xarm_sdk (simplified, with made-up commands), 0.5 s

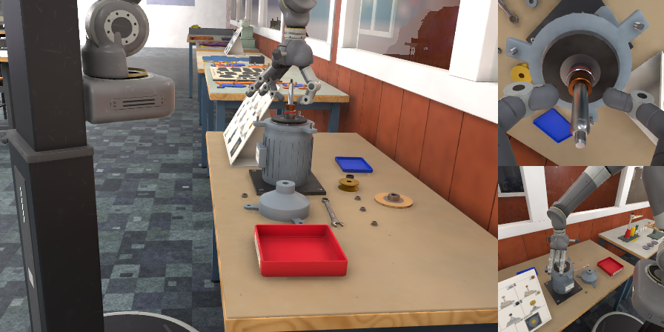R 563 6 248, -1 0 -100, -30 95 0, 45, tips 0 -35 158, 30 125 157, 0 33 160, -30 123 159. Base. Camera -317 -1035 488, 55 77 -31, 82 -57 4
arm.set_servo_cartesian([563.4, 5.8, 247.7, 179.8, -0.5, -162.6])
arm.set_gripper_position(249)
arm.move_thumb(0.0, -34.9, 157.9)
arm.move_index(30.3, 124.6, 156.9)
arm.move_middle(0.0, 33.0, 160.0)
arm.move_ring(-30.3, 122.7, 158.8)
base.move(0.0, 0.0, 0.0)

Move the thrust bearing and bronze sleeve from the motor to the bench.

arm.set_servo_cartesian([563.3, 5.8, 224.6, 179.9, -0.3, -162.6])
arm.set_gripper_position(251)
arm.move_thumb(0.0, -35.6, 158.5)
arm.move_index(30.3, 125.1, 157.3)
arm.move_middle(0.0, 33.3, 160.1)
arm.move_ring(-30.3, 125.0, 156.7)
